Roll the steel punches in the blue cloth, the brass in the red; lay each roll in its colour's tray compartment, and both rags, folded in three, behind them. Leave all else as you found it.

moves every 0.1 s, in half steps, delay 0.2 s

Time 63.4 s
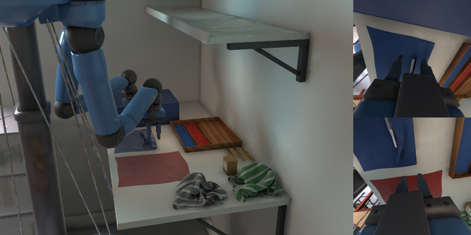C521 R480664613500600500598500521029e441630547 L453666664510600502597490521053e381629622

R584500479 L520508479499500506505
R590500481 L521508478500500504500
R595500484 L521510478500500504505
R598498486 L521510478499500506500
R602498488 L520508479497500505504
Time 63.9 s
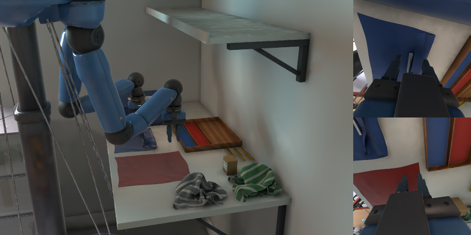C521 R502664608500600500598500521026e450627552 L458669659505600502598495521063e385630627

R602498491 L519508481498500503500
R601498490 L518510483499500502505
R598502491 L514508485501500503500
R594506493500500500497 L509506489
R589510494 L503506495499500502500
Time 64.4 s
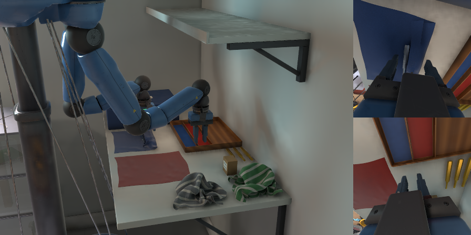C521 R530664605500600500598500521026e467620558 L463671654501600501598499521072e389631630

R581514494 L501508498
R573516496 L500508500
R563516497 L500506500
R552514497 L500504500
R540510497 L500504500
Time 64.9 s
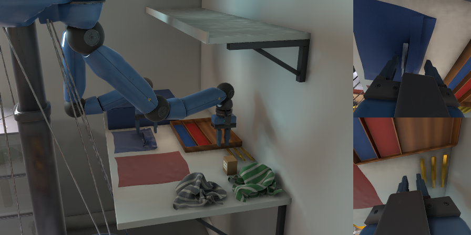C521 R553669603499600499598501521023e483608562 L464674653500600500598500521072e389631631

R522504499
hold
R500500500
hold
L498500499
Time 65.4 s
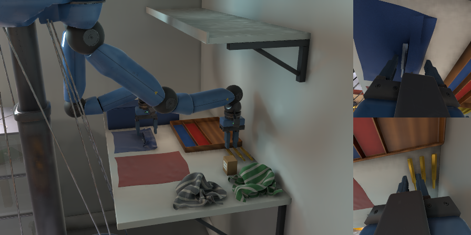C521 R557670603500600500598500522023e488604564 L464674653500600500598500521072e389631631

L500508500
L502518501
L502520501
L500516500
L500510500
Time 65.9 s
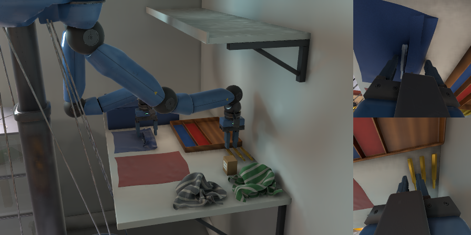C521 R557670603500600500598500521023e488604564 L464678653500600500598500521072e389631631

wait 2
L500500500500500500497
hold
L500498500
hold
L502498501500500500497
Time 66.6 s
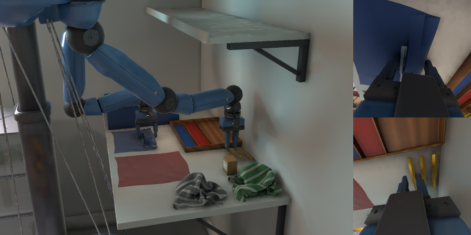C521 R557670603500600500598500521023e488604564 L464679653500600500598500521070e388631631

hold
L500500500500500500497
hold
L500498500500500500497
hold
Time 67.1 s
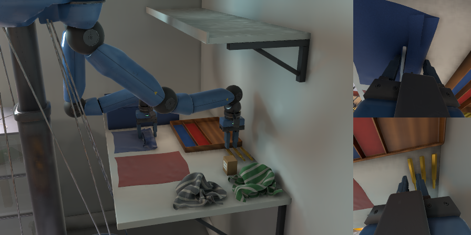C521 R557670603500600500598500521023e488604564 L465678653500600500598500521061e389631631

L501498498500500500497
hold
hold
L500500500500500500497
L502498501
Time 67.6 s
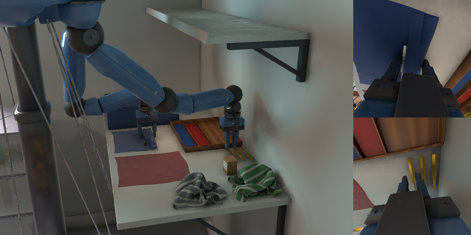C521 R557670603500600500598500521023e488604564 L465678653500600500598500521058e389631631

L503498502500500500497
L503498502
L504500500500500500497
L504498500
L504498500500500500497
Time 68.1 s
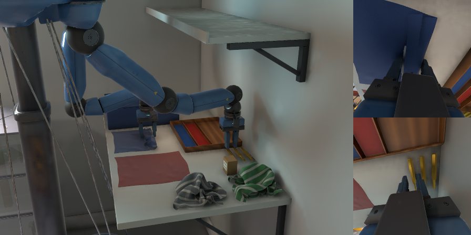C521 R557670603500600500598500521023e488604564 L466678654500600500598500521049e390631631

hold
L500500500500500500497
hold
hold
hold
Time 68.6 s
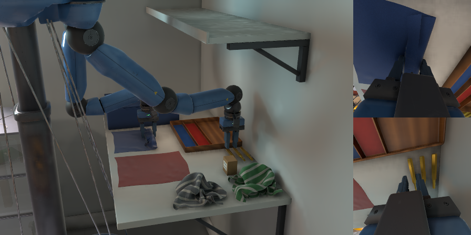C521 R557670603500600500598500521023e488604564 L466678654500600500598500521045e391631631

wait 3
R500504500 L500500500501500498507
R500510500 L500500500501500498511
R500512500
R502514501 L500498500500500500508
R502516501 L500492500
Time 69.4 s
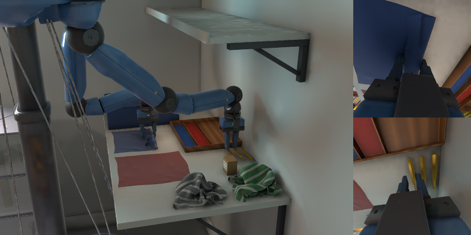C521 R557671603500600500598500521023e488603564 L466678654500600501598500521045e390631631

R500518500 L500484500500500500495
R498518499 L499474502
R498518499 L500468504
R500518500 L500470504
R500514500501500498493 L498476503500500500496
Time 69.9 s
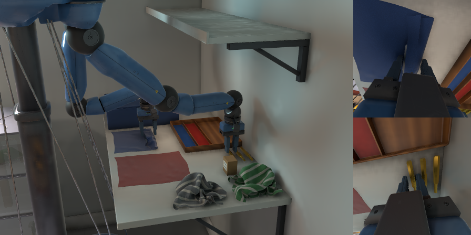C521 R557677603500600500598500521023e489602564 L466673654500600501598500521051e391631631

L496482507
R500500500500500500500 L491488511
L488492516
R500500500500500500493 L483494520500500500495
L482494522
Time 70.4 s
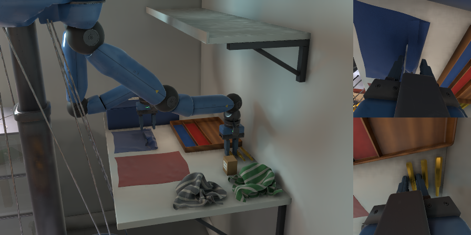C521 R557679603500600500598500521016e489602564 L465668656500600501598499521047e391631631

R500500500500500500494 L483494520
L485496517
L490498512
L493498507
L498500503499500502497
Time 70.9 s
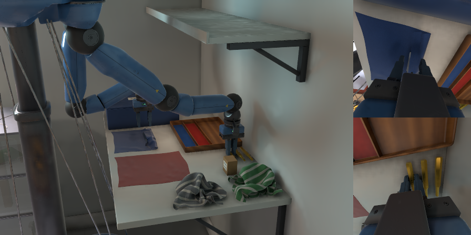C521 R557679603500600500598500521014e490602564 L460667661501600500598499521042e390631629

L500500500
hold
hold
hold
hold
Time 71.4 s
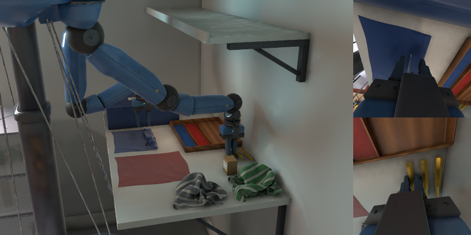C521 R557679603500600500598500521014e490602565 L460667662500600500598500521039e391631630

R498490499
R497480498
R497474498
R493472496
R487474494
R481480493
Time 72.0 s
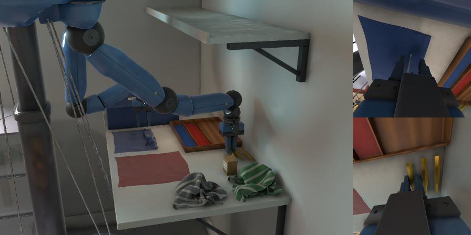C521 R556674603500600500598500521014e487604563 L460667662500600500598500521039e391631630

R466484490
R452484486
R438486482
R429486481
R420490481
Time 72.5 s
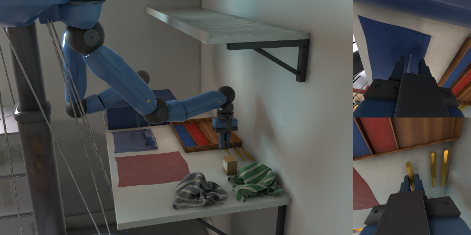C521 R546669600501600500598499521014e477614558 L460667662500600500598500521039e391631630

R412492478
R408496478
R406500477
R405504474
R405506474
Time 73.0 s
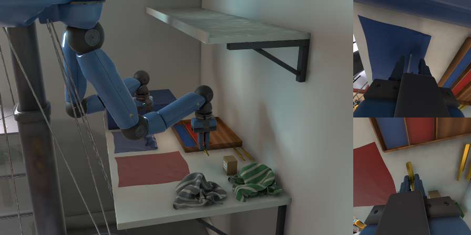C521 R522667593501600500598499521014e457626549 L460667662500600500598500521039e391631630

R409508476
R413510476
R422512477
R430512480
R441512482
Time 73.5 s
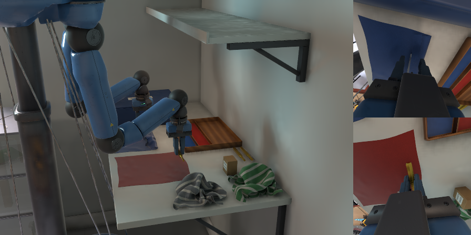C521 R498670587501600500598499521014e438631537 L460667662500600500598500521039e391631630

R453512485
R468514491
R482514496
R491514499
R496516500
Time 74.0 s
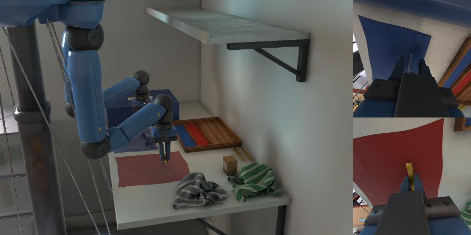C521 R486674583500600500598500521014e430632529 L460667662500600500598500521039e391631630

R498518499
R498516499
R500512500
R500506500
hold
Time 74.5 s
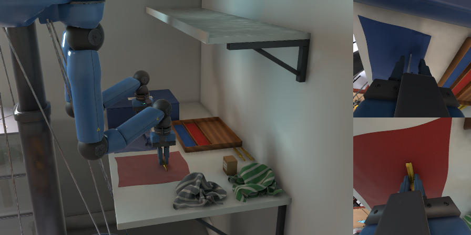C521 R486678583500600500598500522014e429632528 L460667662500600500598500521039e391631630

R500500500500500500510
R500500500500500500505
hold
hold
hold
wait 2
